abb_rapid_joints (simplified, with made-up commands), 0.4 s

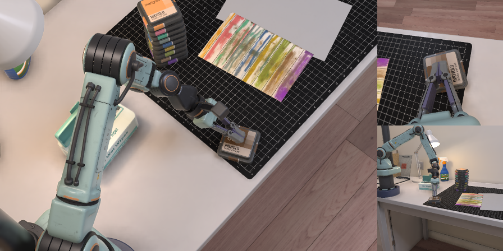R joints -21 56 4 108 49 13 -100, 389 -25 48, 24 -66 -72, -94 -34 0, 0. Camera -14 -315 1170, 29 31 -91, 62 -78 -7
MoveAbsJ [-21.1,56.1,3.5,107.9,48.7,12.9,-99.7], v10, fine, tool0;
g_MoveTo 0.0;

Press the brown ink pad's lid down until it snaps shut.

MoveAbsJ [-21.3,54.3,3.5,108.5,48.9,13.9,-100.4], v20, fine, tool0;
g_MoveTo 40.0;
